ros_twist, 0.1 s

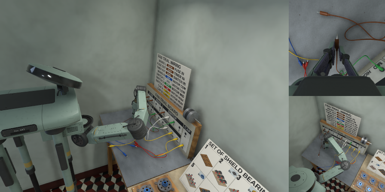R 636 139 100, -9 9 -99, 82 57 -2, 11. Base. Camera 185 -874 867, 40 79 -46, 90 -42 7

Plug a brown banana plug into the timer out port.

twist: {linear: {x: 0.054, y: 0.011, z: 0.060}, angular: {x: -0.04, y: 0.09, z: 1.51}}
gripper: {position: 0.001}
cmd_vel: {linear: {x: 0.000, y: 0.000}, angular: {z: 0.00}}
